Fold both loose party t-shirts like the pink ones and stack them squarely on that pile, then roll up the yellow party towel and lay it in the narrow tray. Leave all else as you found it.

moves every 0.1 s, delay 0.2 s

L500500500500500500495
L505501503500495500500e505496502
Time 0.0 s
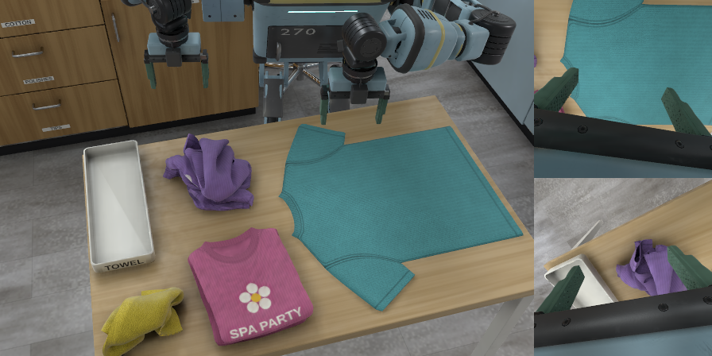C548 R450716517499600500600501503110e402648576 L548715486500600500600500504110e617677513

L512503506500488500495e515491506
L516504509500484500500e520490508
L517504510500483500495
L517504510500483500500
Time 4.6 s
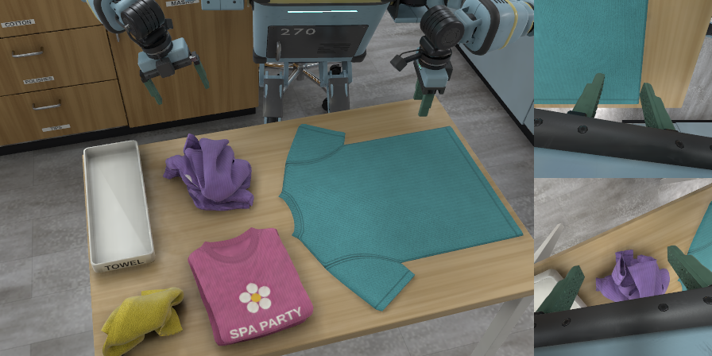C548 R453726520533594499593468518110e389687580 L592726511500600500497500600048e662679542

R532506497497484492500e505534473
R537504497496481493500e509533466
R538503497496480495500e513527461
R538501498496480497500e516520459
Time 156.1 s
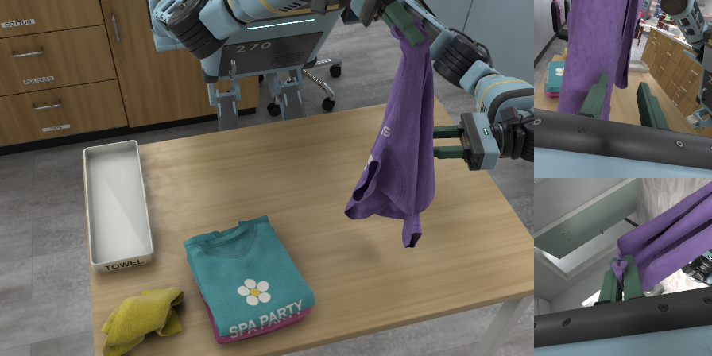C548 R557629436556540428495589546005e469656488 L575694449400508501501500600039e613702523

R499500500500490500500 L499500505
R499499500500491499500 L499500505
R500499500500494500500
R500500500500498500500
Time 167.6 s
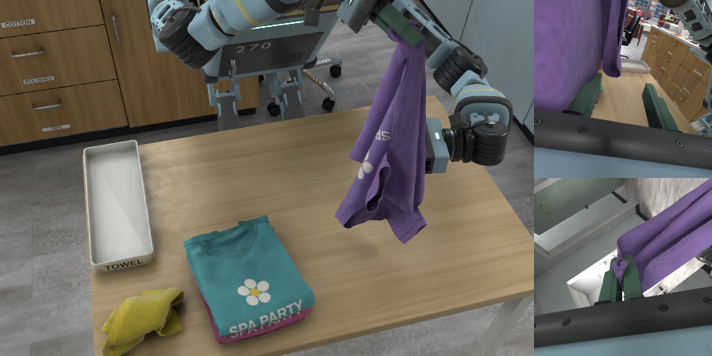C548 R557629436570540440487589544005e465660486 L555703454400508500500500600054e617714529

hold
hold
hold
hold
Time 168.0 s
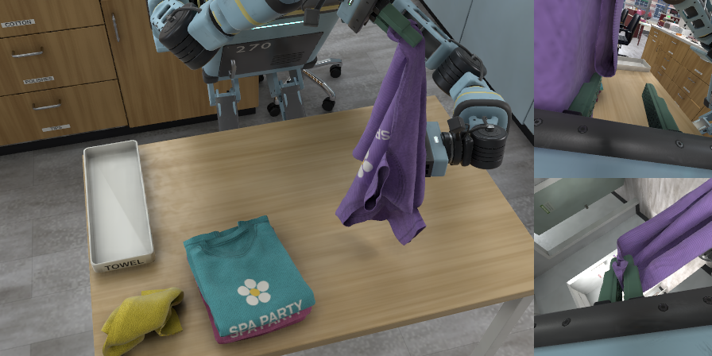C548 R557629436570540440487589544005e465660486 L555705454400508501501500600054e616715529

hold
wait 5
L500500496
L499500493
L499500492
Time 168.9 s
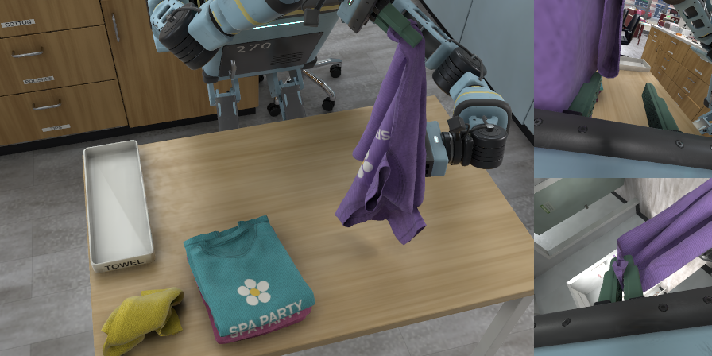C548 R557629436570540440487589544005e465660486 L555705454400508501501500600054e616715529

L500499493
L500497496
L500496499
L500493500
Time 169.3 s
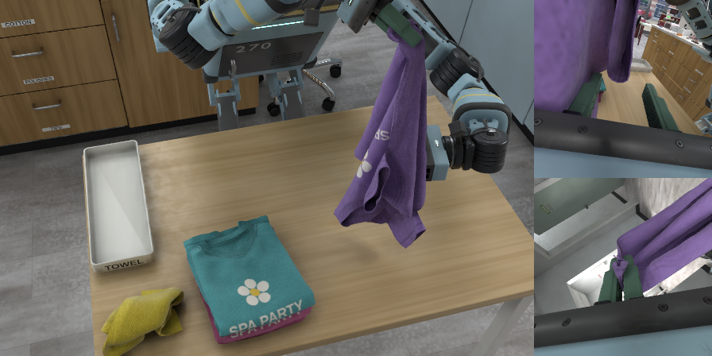C548 R557629436570540440487589544005e465660486 L555705451400508501501500600054e614713527

L500490500
L500489500
L500488500
L500488500e502492500
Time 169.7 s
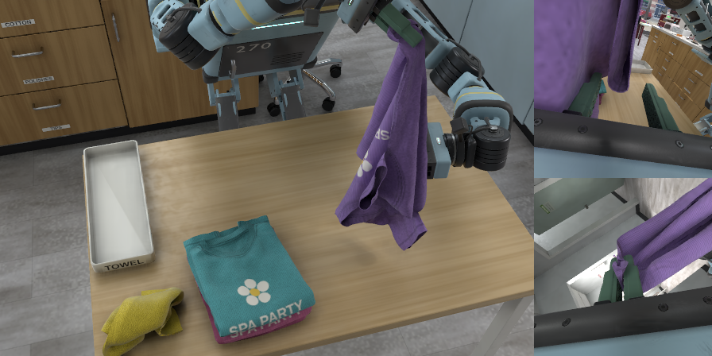C548 R557629436570540440487589544005e465660486 L555701451400508501501500600054e614711526

L500490500e502492500
L500494500
hold
hold
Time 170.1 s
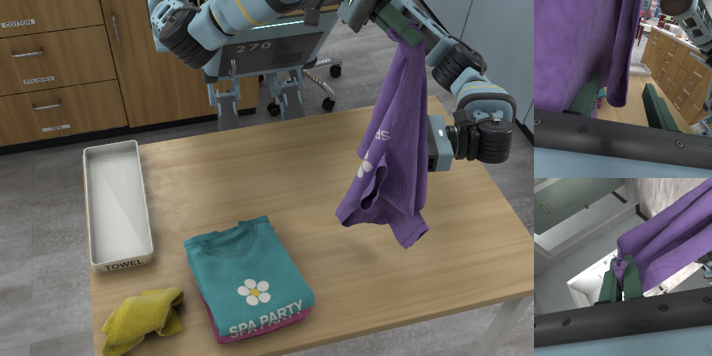C548 R557629436570540440487589544005e465660486 L555697451400508500500500600054e614709526

hold
hold
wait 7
L500500499500500500489
L500500498500500500478
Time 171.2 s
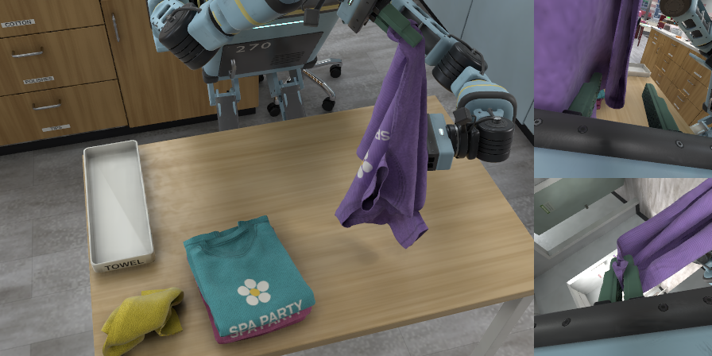C548 R557629436570540440487589544005e465660486 L555697451400508500501500600054e614709526

hold
L500500498500500500489
L500500498
L500500498500500500490
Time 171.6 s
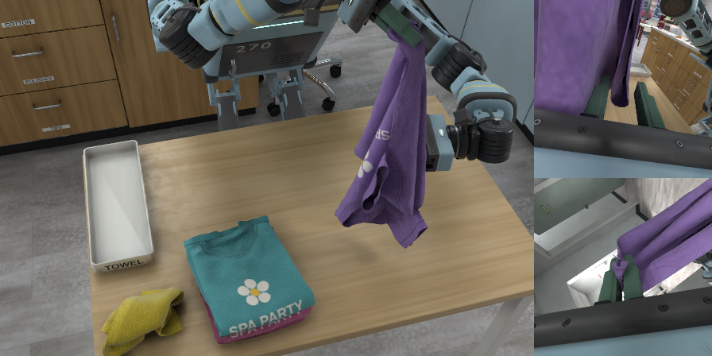C548 R557629436570540440487589544005e465660486 L555697450400508501501500600026e613708525

L500500498
L500500499500500500497
hold
L500499500500500500495
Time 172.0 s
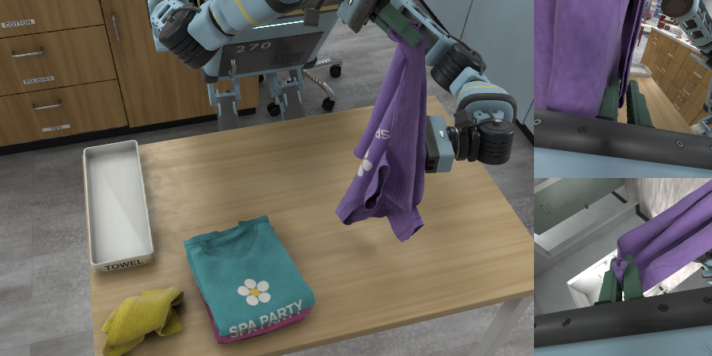C548 R557629436570540440487589544005e465660486 L555697449400508501501500600007e613708524

hold
L500500499
hold
hold
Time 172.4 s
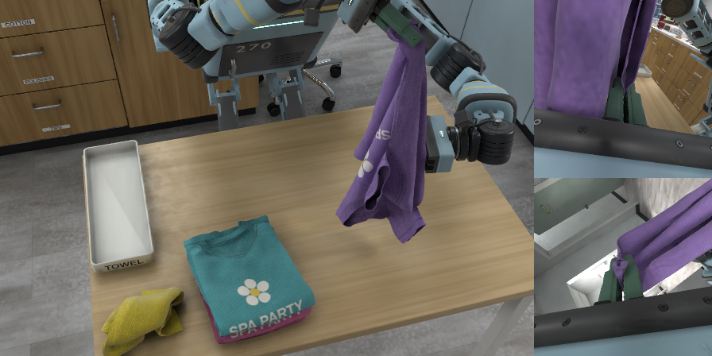C548 R557629436570540440487589544005e465660486 L555696449400508501501500600003e613708524

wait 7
B499503500
B498509500
B497515500
B497520500
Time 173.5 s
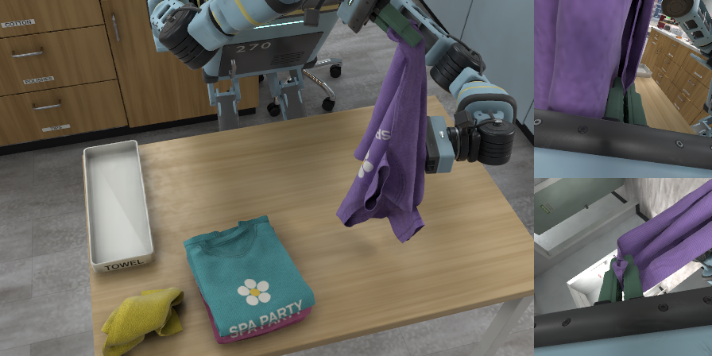C548 R557629436570540440487589544005e465660486 L555697449400508501501500600003e613708524

B496524499
B496528499
B495531499
B494533500
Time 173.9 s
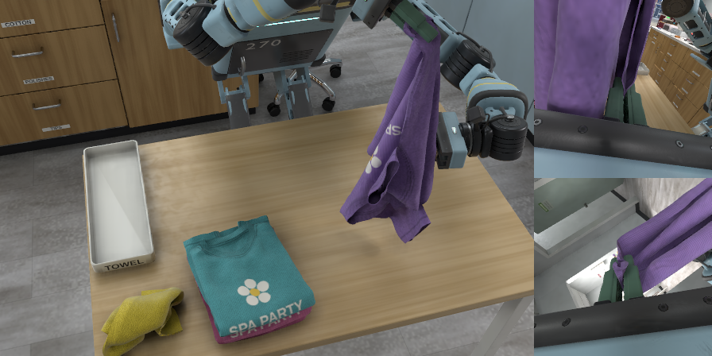C548 R566629440570540440487589544005e476660490 L564697453400508501501500600003e623708529

B494535500
B494536499
B494536499
B494536499
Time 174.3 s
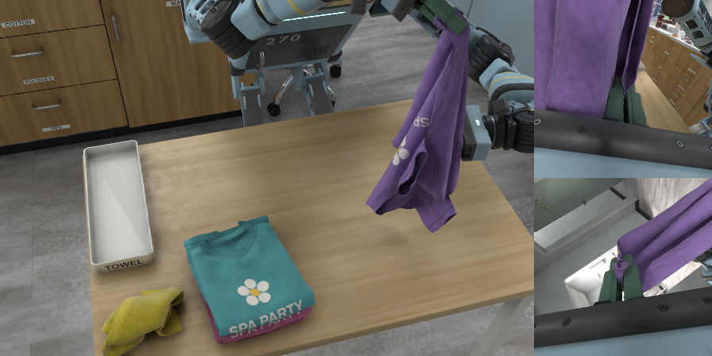C548 R578629445570540440487589544005e486660495 L576697458400508501501500600003e633708533

B494535500
B494532500
B495529499
B496525499
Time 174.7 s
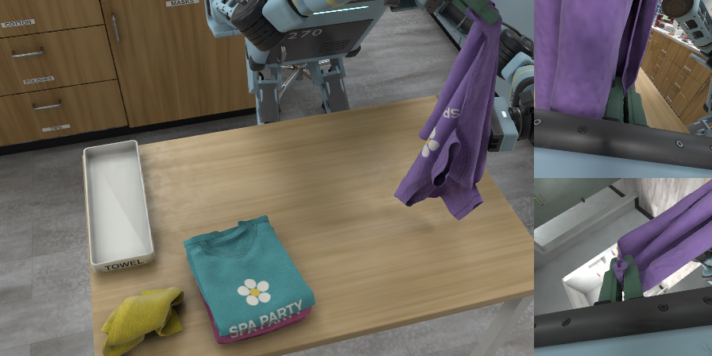C548 R594629452569540440487589544005e503660503 L592697465400508501501500600003e651708541

B497521500
B497517500
B498512500
B499506500
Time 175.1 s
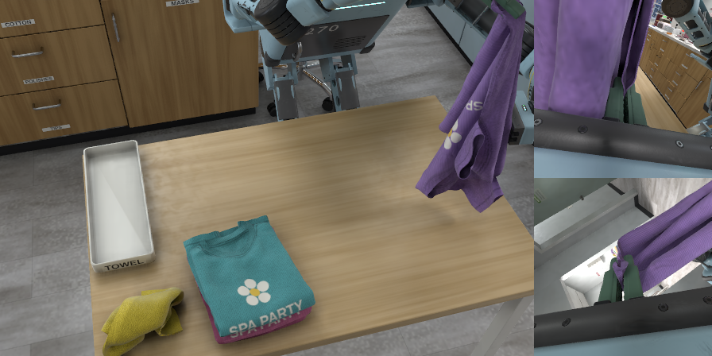C548 R602629456569540440487589544005e511660506 L601697469400508501501500600003e658708544

hold
hold
hold
hold
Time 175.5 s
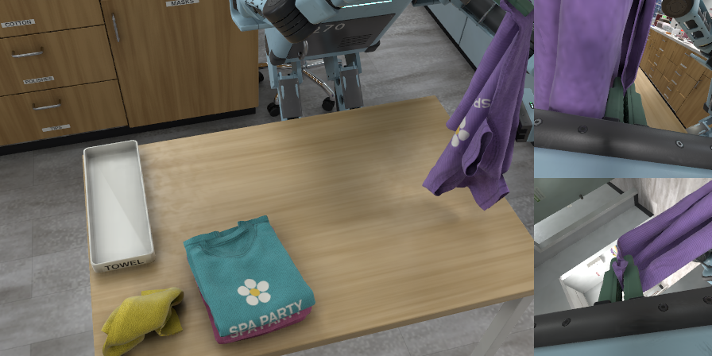C548 R606629457569540440487589544005e514660507 L604697470400508501501500600003e661708545

hold
hold
hold
hold
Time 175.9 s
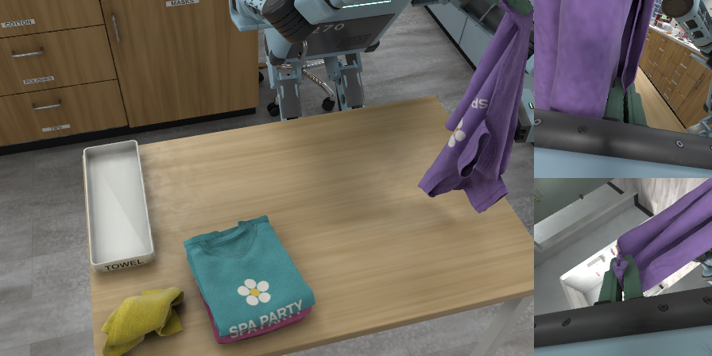C548 R605629457569540440487589544005e514660507 L603697470400508501501500600003e661708545

hold
hold
hold
hold
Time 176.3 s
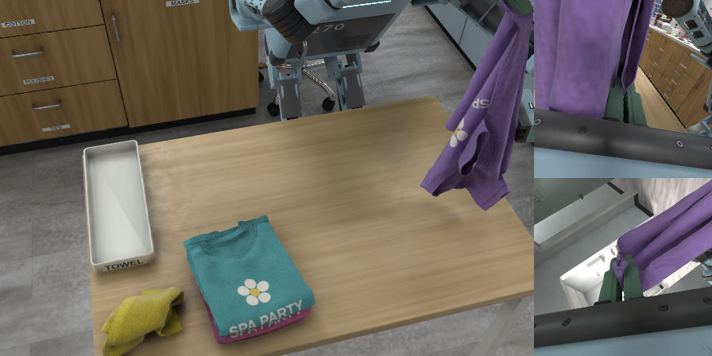C548 R605629457569540440487589544005e514660507 L603697470400508501501500600003e661708545

hold
hold
hold
hold
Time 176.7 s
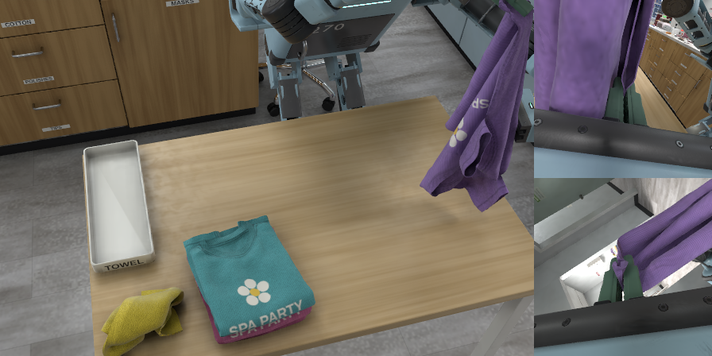C548 R605629457569540440487589544005e514660507 L603697470400508501501500600003e661708545

hold
hold
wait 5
R495500501502501500500 L500499504498499498500
R490501502504502499500 L500499509496498496500
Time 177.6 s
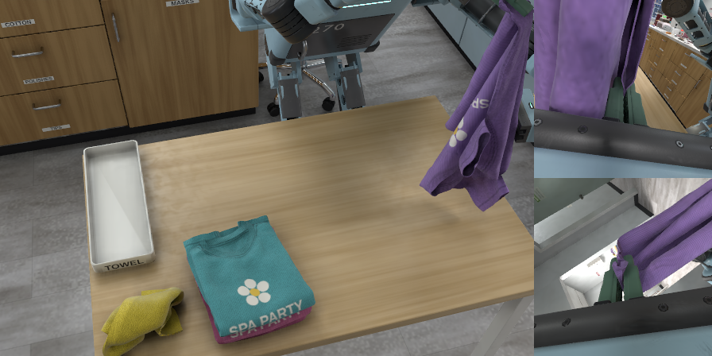C548 R605629457569540440487589544005e514660507 L603697470400508501501500600003e661708545

R487501503506502499500 L502498511496497495500
R487502503506502499500 L503497510496497494500
R486502503507503499500 L504497508495497493500
R484503503508503499500 L505496507494497493500
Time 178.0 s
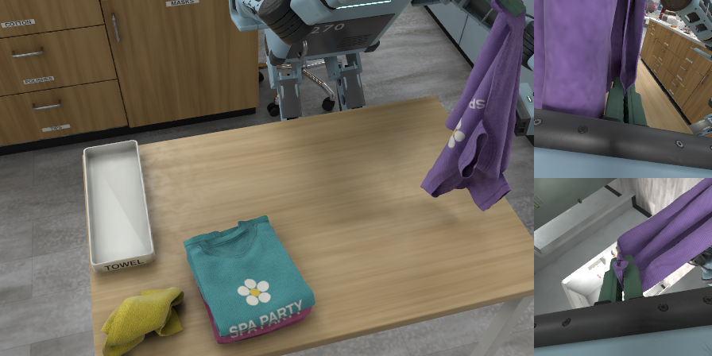C548 R601630458568543441489586550005e511660506 L604696474401514497498505600003e667708550

R483502504508503499500 L506495505493497493500
R482503504508504499500 L507494503493497492500
R482503504509504499500 L505493504493496492500
R481503504509503499500 L503492507493496492500
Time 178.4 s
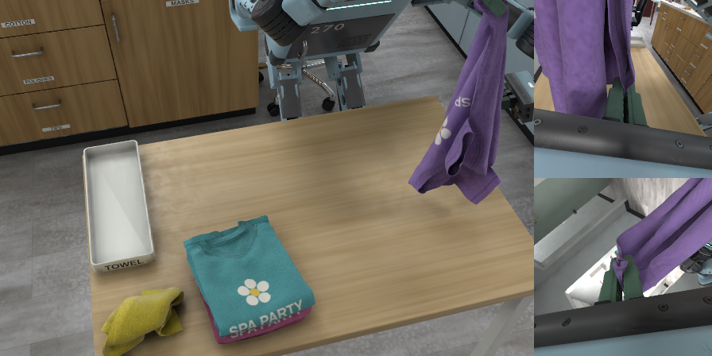C548 R595631459566548443493581559005e508661506 L606694476403523492495513599003e671706553

R480502505509504498500 L501491507492496491500
R479503505510504498500 L501491506492496490500
R478503504511504499500 L502491504492495490500
R478504504511504499500 L502490503492495491500
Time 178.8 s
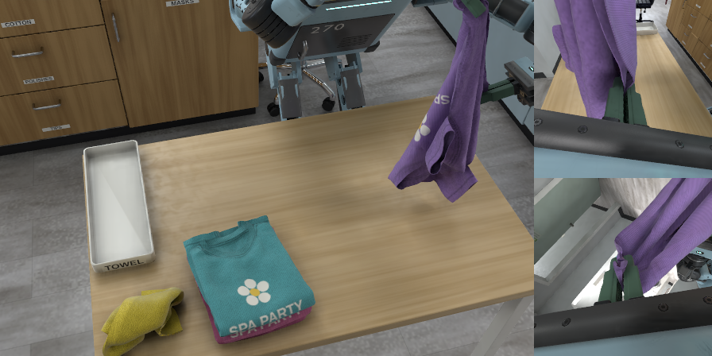C548 R587632461564554445498572569005e503661504 L607691478407534483492525596003e676702557

R478503505510505498500 L502489502491495490500
R477504505511505498500 L502488500491495490500
R476503505511504498500 L501487498491495490500
R476503505511504498500 L500486496492495490500
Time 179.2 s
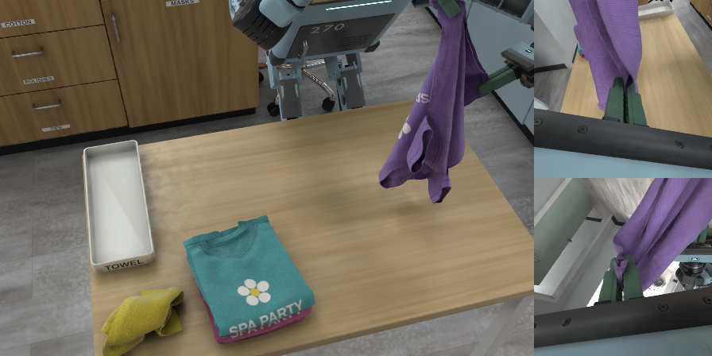C548 R577633463562560450505560579005e498662504 L608687480415544472489538592003e679696560

R476503506511505499500 L500485494491495489500
R476503506512505499500 L499484493491495489500
R477503506511505498500e485500500 L497483491491495489500
R476504505511505498500e480498501 L496482489491495490500
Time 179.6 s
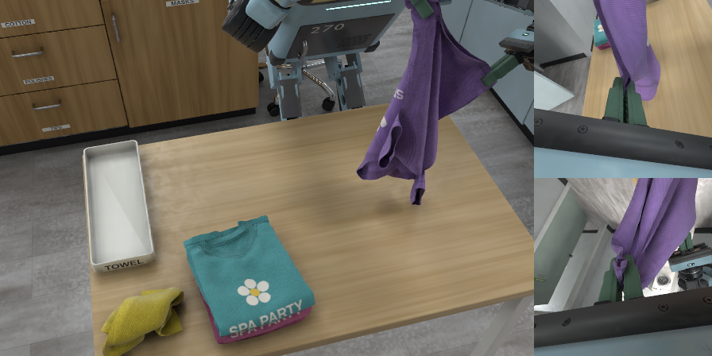C548 R567635465561566457512546588005e493663503 L609680478425552459490552585003e680689561

R476503505511504498500e480496502 L495482487491495490500
R477503506511504498500e479495503 L494481485491495489500
R477504506512504499500e477495505 L493480483491495489500
R477503505511505499500e479496505 L491480482491495490500
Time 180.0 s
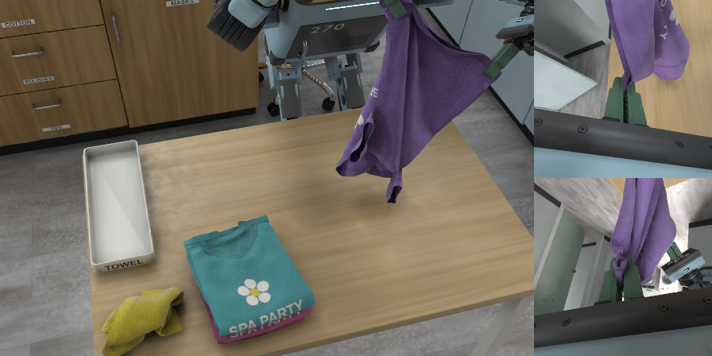C548 R556636468560571464520531593005e485662503 L607673473437557447493564577003e677682558

R477503505511505498500e479496505 L489480481491495490500
R478503505511504498500e478496506 L488480481491495490500
R478502505510504498500e480497506 L486480481492495491500
R479502505510504498500e483499505 L485480482492495491500
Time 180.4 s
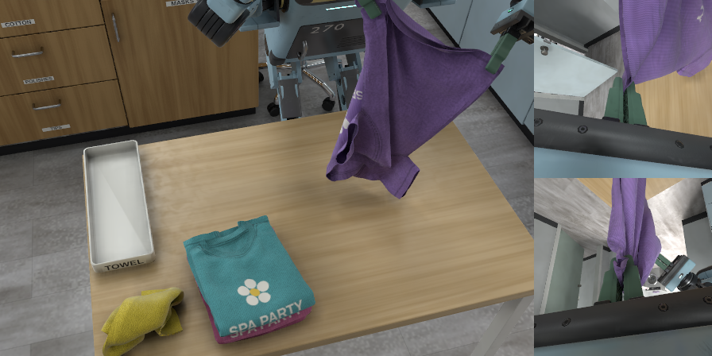C548 R546638470559575472527514595005e475661505 L603664466451558435499574567003e670673553

R480503505510504499500 L484481482492496491500
R481502504509504499500e486500505 L483481482492496491500
R482503504509503499500e485499506 L483482482492496491500
R481502504509503498500e486499505 L482482484493496492500
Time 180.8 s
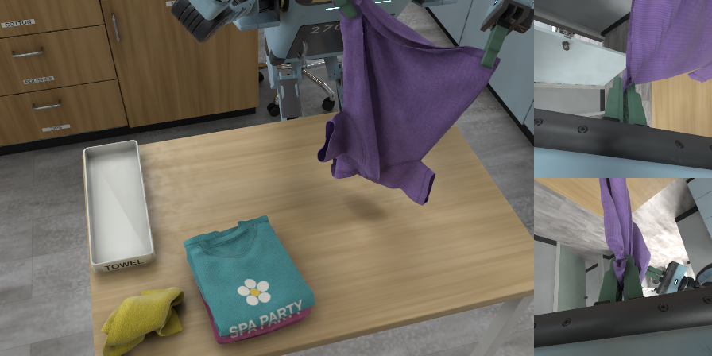C548 R537639472560577480533499594005e468660507 L597655457464556426506581558003e660664548

R483502504508504498500 L482482485493496493500
R484502504508504499500 L482483486493497493500
R486502504507503499500 L483485487494497493500
R487501503506502499500e491500504 L484486488495497494500
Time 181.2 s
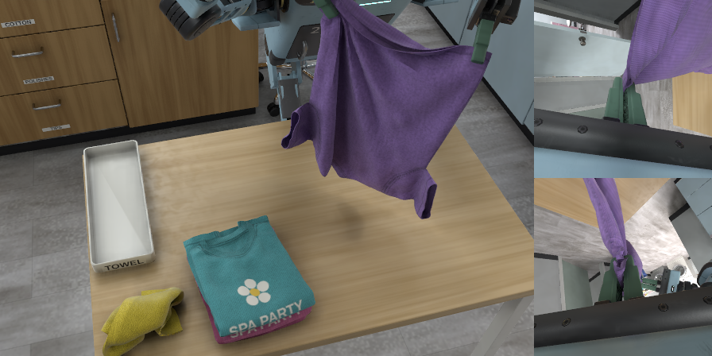C548 R529640474561578486538486591005e462660510 L589647450475552418513586550003e649657544

R488501503506502499500e489498506 L484487489495497495500
R489501503505502499500e489499506 L486489491495498495500
R494501502 L491493495497499497500
R498500500501501500500
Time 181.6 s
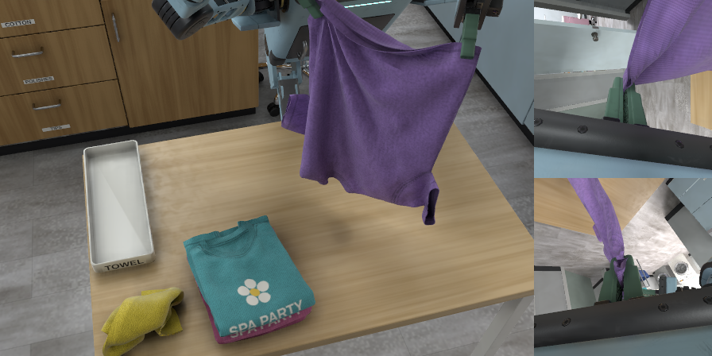C548 R523641476562578492542477588005e458661511 L582641445483547413519588544003e637652542

hold
hold
hold
hold
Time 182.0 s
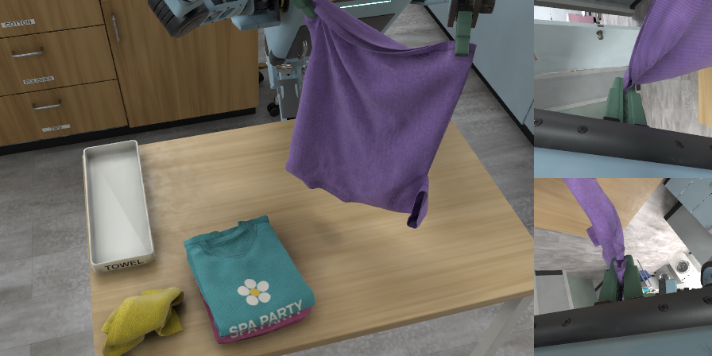C548 R522641476562578493543474587005e456661512 L580639443486545412521588542003e634651542

hold
hold
hold
hold
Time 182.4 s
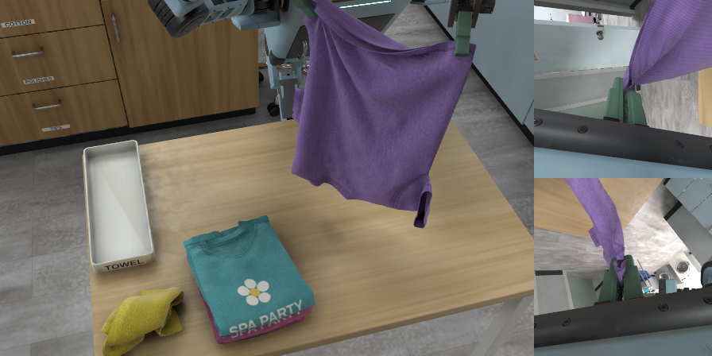C548 R522641476562578493543474587005e456661512 L580640443485545412521588542003e634651542

hold
hold
hold
hold
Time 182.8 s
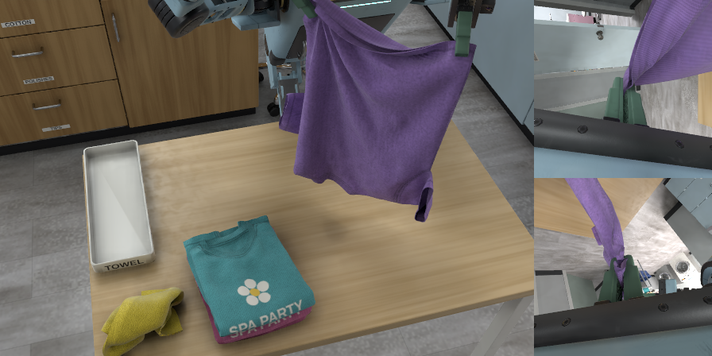C548 R522641476562578493543474587005e456661512 L580640443485545412521588542003e634651542

hold
hold
hold
hold
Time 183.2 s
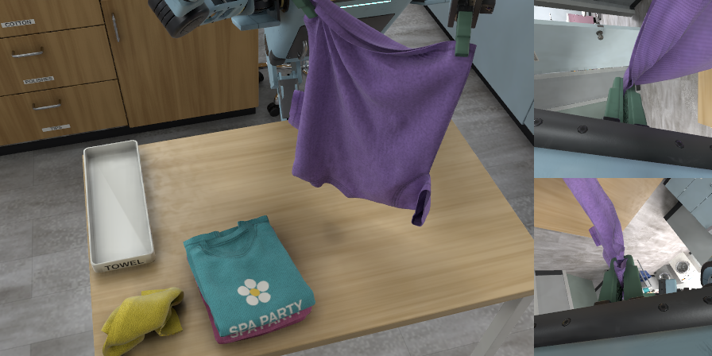C548 R522641476562578493543474587005e456661512 L580640443485545412521588542003e634651542

hold
hold
hold
hold
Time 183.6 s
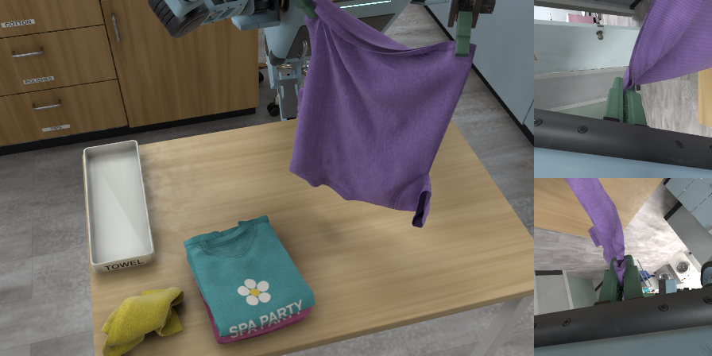C548 R522641476562578493543474587005e456661512 L580640443485545412521588542003e634651542

hold
hold
hold
hold
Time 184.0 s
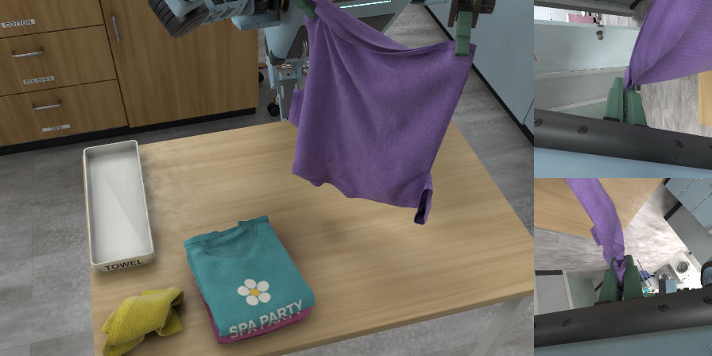C548 R522641476562578493543474587005e456661512 L580640443485545412521588542003e634651542

hold
hold
hold
hold
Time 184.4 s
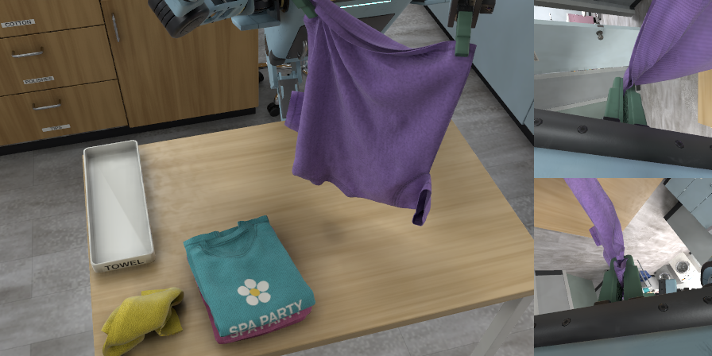C548 R522641476562578493543474587005e456661512 L580640443485545412521588542003e634651542

hold
hold
hold
hold
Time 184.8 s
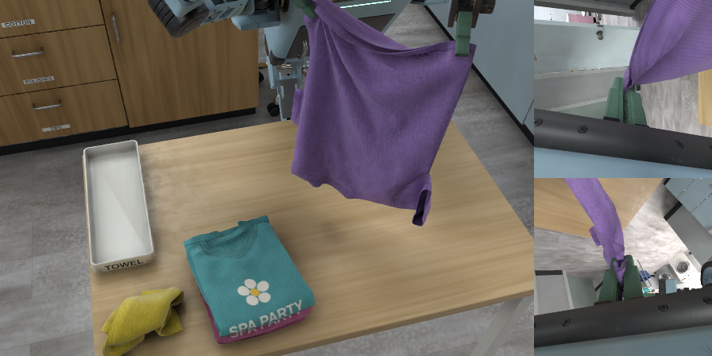C548 R522641476562578493543474587005e456661512 L580640443485545412521588542003e634651542

hold
hold
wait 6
R493500503504502498500 L490500497497501501500
R485500505508504497500 L480500494494502502500
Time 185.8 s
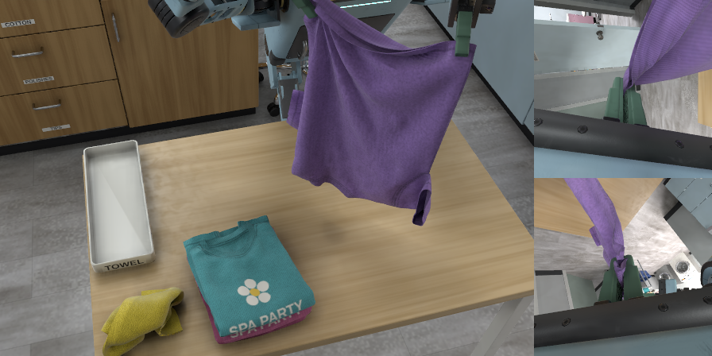C548 R522641476562578493543474587005e456661512 L580640443485545412521588542003e634651542

R481501506510505496500 L474501493492503502500
R482502507511506495500 L474501492492503502500
R483503508512506495500 L474503492493504503500
R484504508513506495500 L474503493493504503500
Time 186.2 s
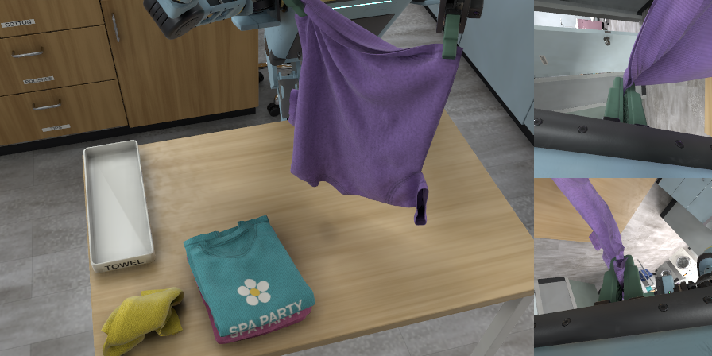C548 R516641478565576498546462580005e451664513 L571640441482537409520592534003e630653539

R485504509513507494500 L474503493493504503500
R486504510513507494500 L473504493494504503500
R486505510512506494500 L474505493494504503500
R488506509511506494500 L475505493494504503500
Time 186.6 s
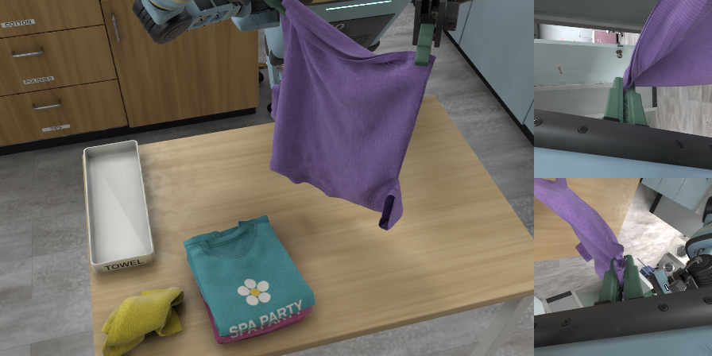C548 R509643482572569504550444566005e444669516 L560641437475527407517596523003e625656537

R490506509511506493500 L476507493495504503500
R491507509511506493500 L477507494496504503500
R492507509510506494500e481512514 L478507495496504502500
R494507509508505495500e482510515 L480508495496504502500
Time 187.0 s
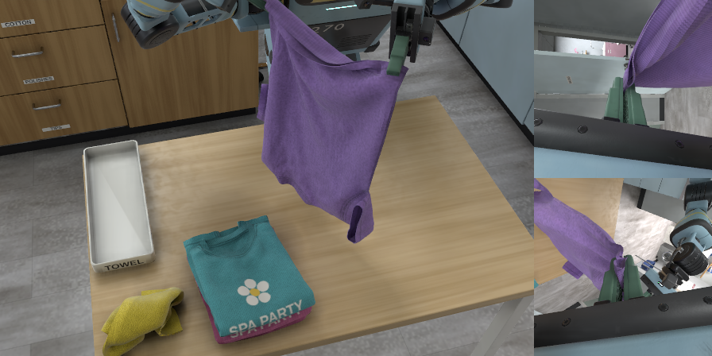C548 R504645486578562508549431553005e438673519 L550643435469520407514598516003e621659535

R497508508507505495500 L483509495497504502500
R499510507506504496500 L484510496498504502500
R500510506505504498500 L488510496498504501500
R502510506504503499500 L490510497499504501500
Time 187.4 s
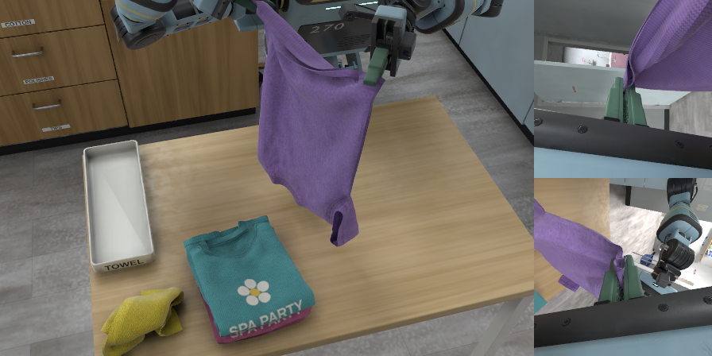C548 R502648489583554509547421539005e430678525 L541647432463514408512599510003e616663533

R507513507503502500500 L496513498500504499500
R512517507502502501500 L501516499502503497500
R517521508502502501500 L508521500503503494500
R522524509502501501500 L512525502504503492500
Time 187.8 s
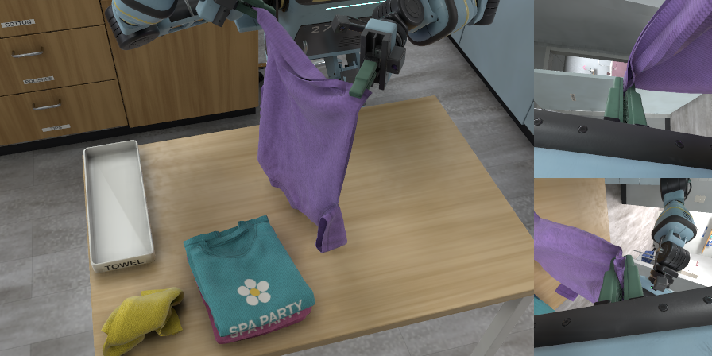C548 R503653492585552508547418532005e426682529 L537652431457513410512599508003e614667532

R526527509502501502500 L517528503505503491500
R528528509503500502500 L519529504506503490500e519498502
R527528510503500501500e500505500 L520529505505503489500e520498503
R527527510502500501500e500504499 L520527505505503490500e519502502
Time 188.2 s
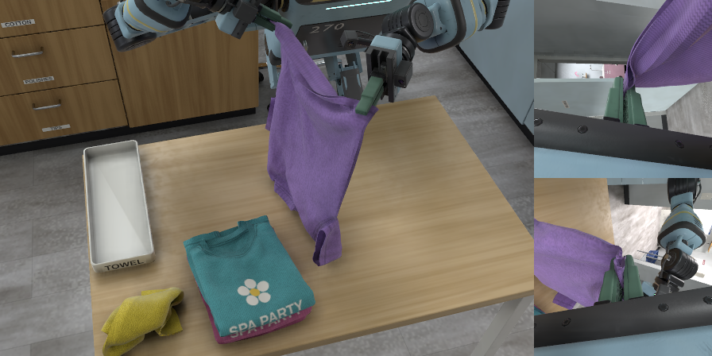C548 R514665496584554508550418528005e425686531 L543664432455524414525596514003e622668532

R526524509502500501500 L521526505504502491500
R527523508 L521525505504502491500
R527523508502499502500 L522525505503501491500
R528522509 L523523506503501492500
